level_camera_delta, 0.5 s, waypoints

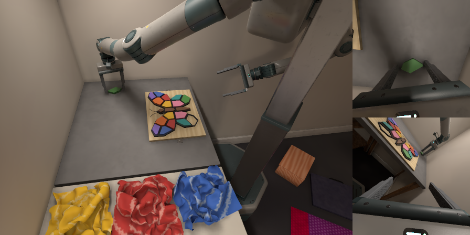R 300 634 960, -91 41 3, -27 -66 71, 128. L -326 680 931, 0 100 0, -91 0 -41, 91. Base. Camera 691, 3 69 72, 100 -5 0

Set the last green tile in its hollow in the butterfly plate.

R500500500500500500500 L499504501500500500481 B500500500
